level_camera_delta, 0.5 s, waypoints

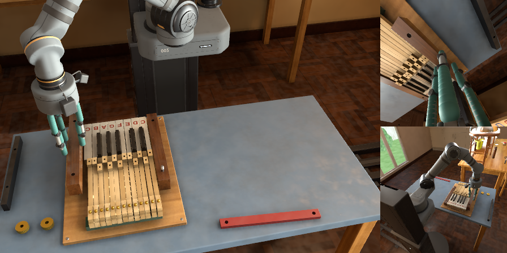R -324 739 746, -1 100 0, -98 -1 -19, 45. Base. Camera 840, 0 67 74, 100 0 0

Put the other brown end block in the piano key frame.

R500513500500501500490
